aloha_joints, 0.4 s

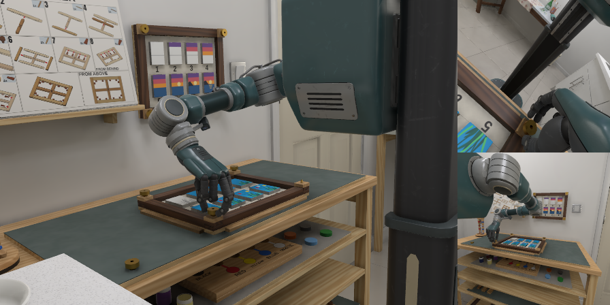R joints 76 8 -98 95 111 -88 -102, 316 94 67, 0 1 -100, -99 -13 -1, 28, tips 15 25 125, 24 68 125, 7 68 125, -10 40 66, -21 39 59. Torso joints 700. Base. Camera -318 698 357, 68 -71 -19, -73 -69 -4
[1.322, 0.145, -1.702, 1.660, 1.938, -1.543, -1.785, 0.29, 0.015, 0.025, 0.125, 0.024, 0.068, 0.125, 0.007, 0.068, 0.125, -0.010, 0.040, 0.066, -0.021, 0.039, 0.059, 0.700, 0.000, 0.000, 0.000]

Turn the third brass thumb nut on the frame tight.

[1.342, -0.042, -1.760, 1.619, 1.797, -1.847, -2.301, 0.30, 0.015, 0.025, 0.125, 0.024, 0.069, 0.125, 0.007, 0.068, 0.125, -0.010, 0.040, 0.066, -0.021, 0.039, 0.059, 0.701, 0.000, 0.000, 0.000]
